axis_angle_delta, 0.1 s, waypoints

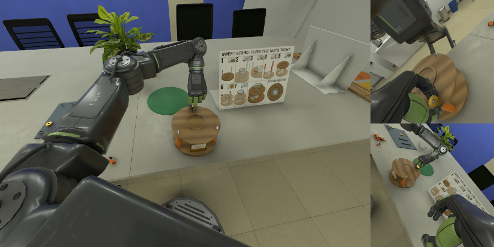R 423 -320 345, -2 -2 -100, 51 86 -2, 36, tips 15 21 125, 23 72 125, 6 73 125, -10 40 66, -22 39 60. L 505 142 128, -1 -1 -100, 93 37 -1, 20, tips 16 -29 124, 24 -64 126, 6 -65 126, -10 -43 56, -22 -42 51. Base. Head 20 50. Camera 94 25 509, 60 22 -77, 34 -94 0

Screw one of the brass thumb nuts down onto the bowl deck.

right position: 0.1 0.0 0.0; rotation: -0.87 0.14 0.48 0.5; gripper: 3.6; thumb: 0.0 0.0 0.0; index: 0.0 0.0 0.0; middle: 0.0 0.0 0.0; ring: 0.0 0.0 -0.1; little: 0.0 0.0 0.0
left position: 0.1 -0.2 0.0; rotation: 0.02 0.01 1.00 17.0; gripper: 3.2; thumb: 0.0 0.7 0.0; index: 0.0 -0.8 0.0; middle: 0.0 -0.8 0.0; ring: 0.0 0.0 0.2; little: 0.1 0.1 0.1
base: 0.0 -0.1 0.0
head: 0.0 -0.4
